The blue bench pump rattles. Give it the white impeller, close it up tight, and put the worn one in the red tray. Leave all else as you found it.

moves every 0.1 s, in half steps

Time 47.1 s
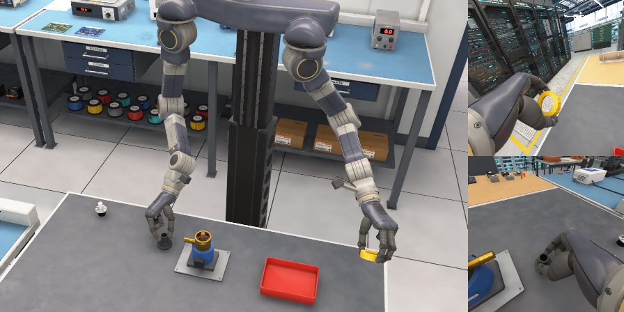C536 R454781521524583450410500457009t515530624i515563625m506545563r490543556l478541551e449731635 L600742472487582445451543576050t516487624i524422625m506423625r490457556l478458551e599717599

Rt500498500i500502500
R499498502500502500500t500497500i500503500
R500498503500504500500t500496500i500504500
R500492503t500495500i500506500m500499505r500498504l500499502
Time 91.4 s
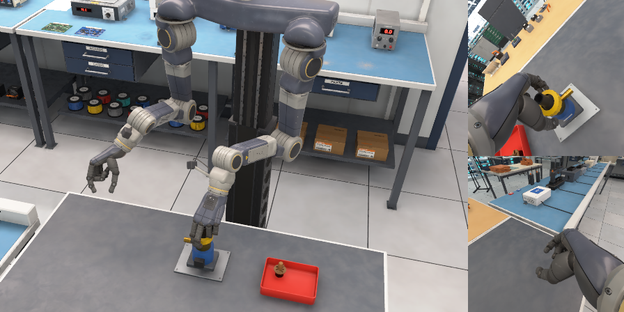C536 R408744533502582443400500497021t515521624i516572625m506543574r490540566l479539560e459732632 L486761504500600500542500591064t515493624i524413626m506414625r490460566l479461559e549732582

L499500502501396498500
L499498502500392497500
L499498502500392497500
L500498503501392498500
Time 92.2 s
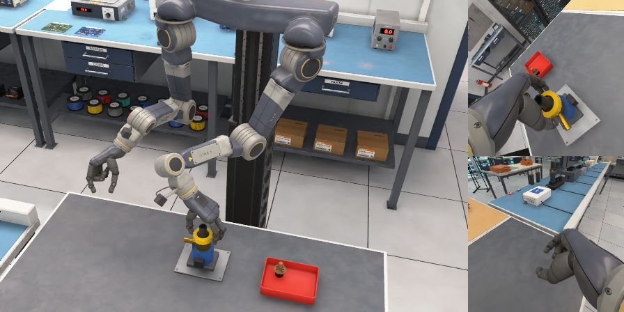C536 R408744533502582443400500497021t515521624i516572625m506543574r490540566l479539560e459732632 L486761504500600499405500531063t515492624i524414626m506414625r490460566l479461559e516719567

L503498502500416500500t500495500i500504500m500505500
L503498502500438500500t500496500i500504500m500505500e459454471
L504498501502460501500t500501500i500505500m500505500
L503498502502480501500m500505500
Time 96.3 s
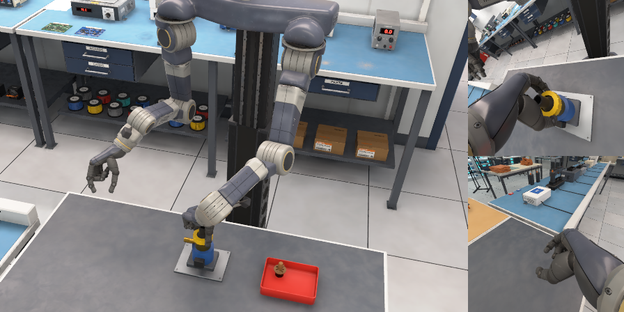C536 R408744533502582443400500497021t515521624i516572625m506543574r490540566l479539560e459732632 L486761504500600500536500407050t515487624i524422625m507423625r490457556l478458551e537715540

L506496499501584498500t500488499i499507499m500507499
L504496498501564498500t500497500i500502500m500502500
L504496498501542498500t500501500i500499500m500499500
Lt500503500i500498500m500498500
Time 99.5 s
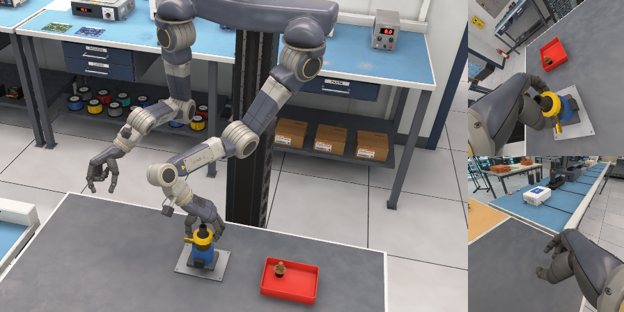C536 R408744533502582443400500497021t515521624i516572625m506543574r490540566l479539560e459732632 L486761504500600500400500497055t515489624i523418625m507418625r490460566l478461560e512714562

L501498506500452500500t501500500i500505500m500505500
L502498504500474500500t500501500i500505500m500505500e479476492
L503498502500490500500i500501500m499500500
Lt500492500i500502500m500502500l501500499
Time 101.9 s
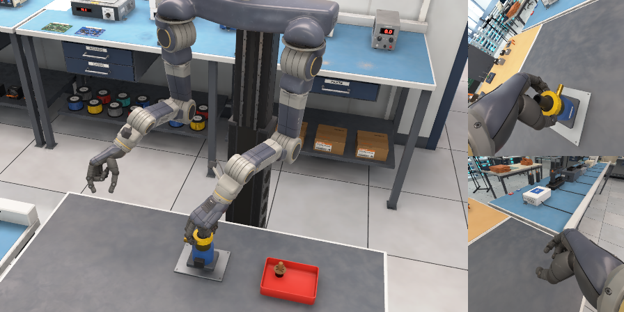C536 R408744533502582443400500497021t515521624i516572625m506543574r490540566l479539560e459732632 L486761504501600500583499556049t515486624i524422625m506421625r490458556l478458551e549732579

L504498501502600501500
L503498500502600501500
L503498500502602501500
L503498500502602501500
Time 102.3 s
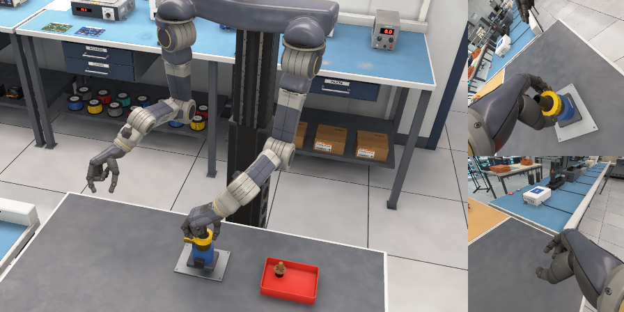C536 R408744533502582443400500497021t515521624i516572625m506543574r490540566l479539560e459732632 L486761504500600499597500475049t515486624i524422625m506421625r490458556l478458551e542728564

L503498500503602500500
L503498500503602500500
L503498500501596498500
L503498500501586498500
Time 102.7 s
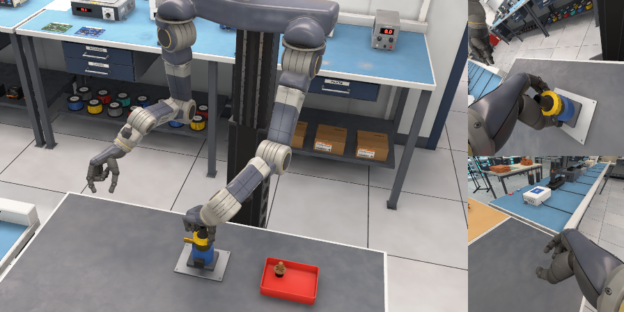C536 R408744533502582443400500497021t515521624i516572625m506543574r490540566l479539560e459732632 L486761504500600499555499417049t516486624i524422625m506421625r490458556l478458551e536719546

L503498500501576498500
L503496500501564498500
L503496500501554498500
L504498501501544498500
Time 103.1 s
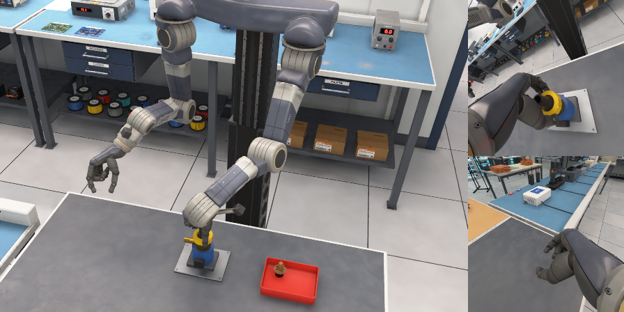C536 R408744533502582443400500497021t515521624i516572625m506543574r490540566l479539560e459732632 L485761504500600499513500401049t519486624i524422625m506422625r490458556l478458551e531710537

L504496501501536498500t496478496m500510498r500499500
L504496501501530498500
L506498499500520500500t493478496
L506498499500510500500
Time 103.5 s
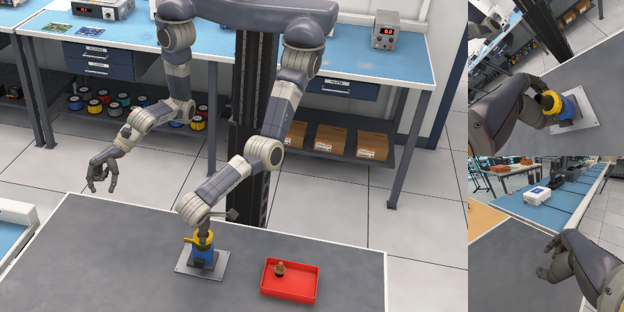C536 R408744533502582443400500497021t515521624i516572625m506543574r490540566l479539560e459732632 L485761504500600500496500400049t520486624i523421625m505422625r490457556l478458551e528707535

Lt491478496m501510498
hold
Lt490478496
L504498501t495489499i500507500m501505499
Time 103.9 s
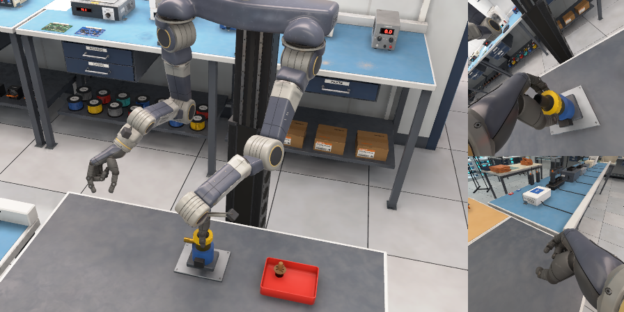C536 R408744533502582443400500497021t515521624i516572625m506543574r490540566l479539560e459732632 L486761504500600500495500400049t519486625i523421625m505422625r490457556l478458551e528707535

L504498501501500498500t501500500i500501500m500501500
L504498501501498498500t501502500i500499500m500499500
L504498501500496500500t500503500i500497500m500498500
L504498501500488500500t500504500i500497500m500497500
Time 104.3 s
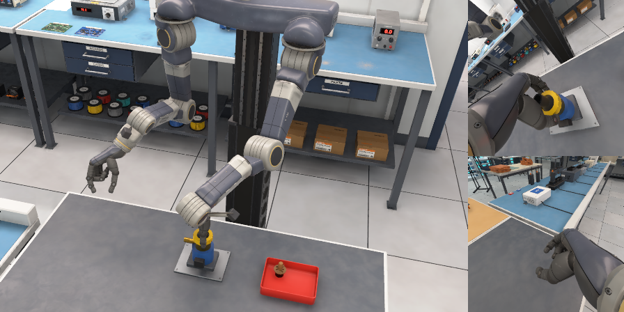C536 R408744533502582443400500497021t515521624i516572625m506543574r490540566l479539560e459732632 L486761504500600500498500400055t520488625i523418625m505419626r490457556l478458551e528707535

L503498502500478500500t499507500i500492500m500492500r500501502l500501501
L503498502500462500500t497511500i500489500m501486500r500500504l501503503
L500498503500446500500t496509500m501490500r500501504l500501504
L500486503500428500500r500503504l500501503
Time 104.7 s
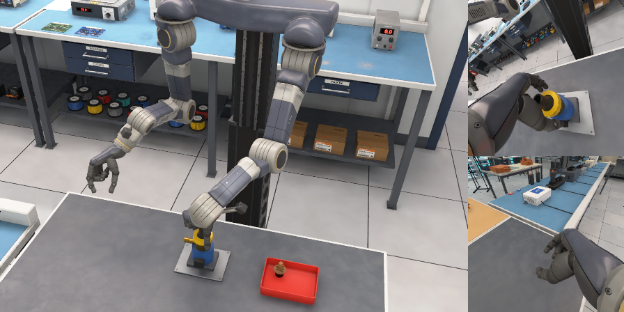C536 R408744533502582443400500497021t515521624i516572625m506543574r490540566l479539560e459732632 L486761504500600500525500403076t517498625i523408626m506407626r490458560l479460553e532711538

L503466502500414500500r500503504l500501506
L503448502500406500500t499500500r500502504
L502438504500404500500r500500502
L509436504494408505500r500500502
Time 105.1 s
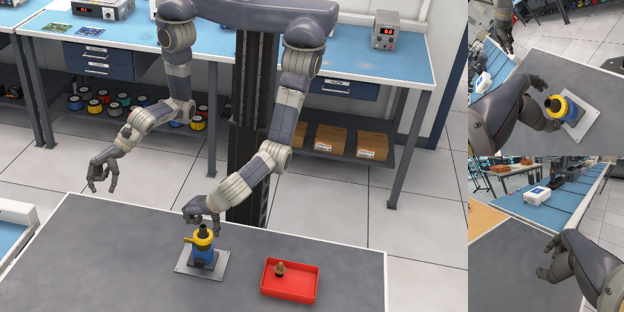C536 R408744533502582443400500497021t515521624i516572625m506543574r490540566l479539560e459732632 L486751504500600500580500441078t516500625i523407626m506406626r490461564l478461559e538721550

L523440506485414511500
L536448508479418517500r500499502
L558464511474424523500
L580482512473430528500
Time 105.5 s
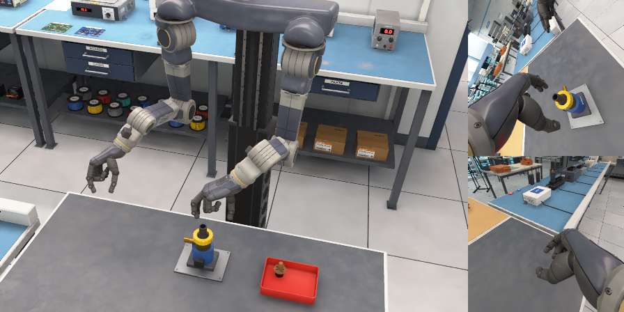C536 R408744533502582443400500497021t515521624i516572625m506543574r490540566l479539560e459732632 L493740505492598483600508499078t516499625i523407625m506406626r490460566l478461559e547731570

L591490512474440531500
L589494513472450529500
L571496510471462528500
L549498507473474525500
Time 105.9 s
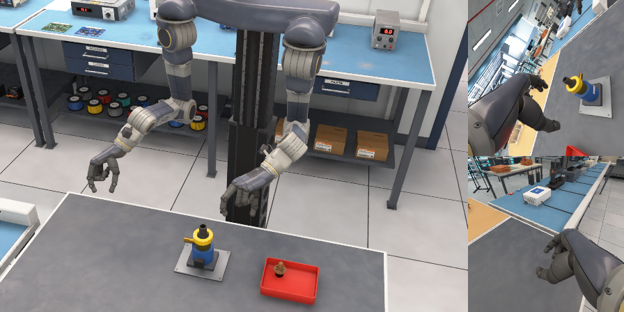C536 R408744533502582443400500497021t515521624i516572625m506543574r490540566l479539560e459732632 L512738506481588456587536533078t516499625i523407625m506406626r490460566l478461559e560730601

L525500503484488513500
L507502500
hold
L499502502500500500500
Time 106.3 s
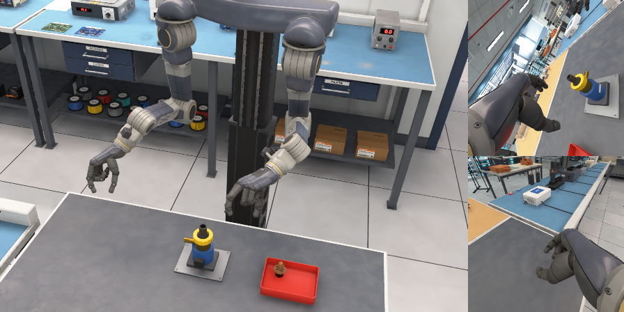C536 R408744532502582443400500497021t515521624i516572625m506543574r490540566l479539560e459732632 L514738506479585452585540534078t516499625i523407625m506406626r490460566l478461559e562728608

hold
hold
hold
hold
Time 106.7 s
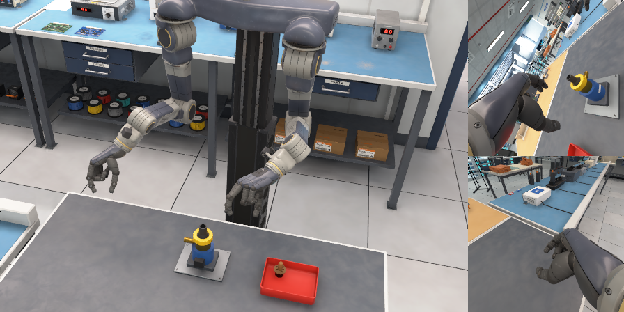C536 R408744533502582443400500497021t515521624i516572625m506543574r490540566l479539560e459732632 L514738506479585451585541534078t516499625i523407625m506406626r490460566l478461559e563728608

hold
hold
hold
hold
hold
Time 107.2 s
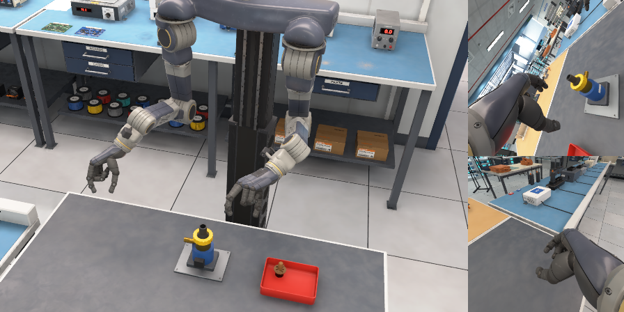C536 R408744533502582443400500497021t515521624i516572625m506543574r490540566l479539560e459732632 L514738506479585452585540534078t516499625i523407625m506406626r490460566l478461559e563728608

hold
hold
hold
hold
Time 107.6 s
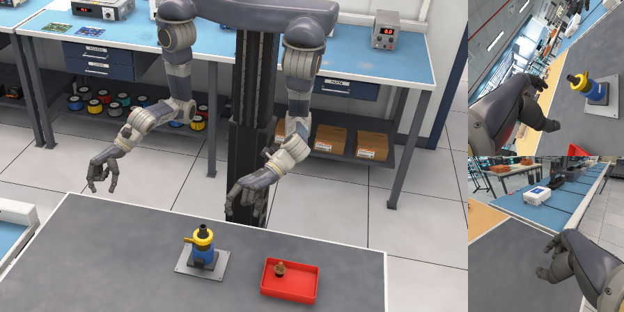C536 R408744533502582443400500497021t515521624i516572625m506543574r490540566l479539560e459732632 L514738506479585451585540534078t516499625i523407625m506406626r490460566l478461559e563728608

done
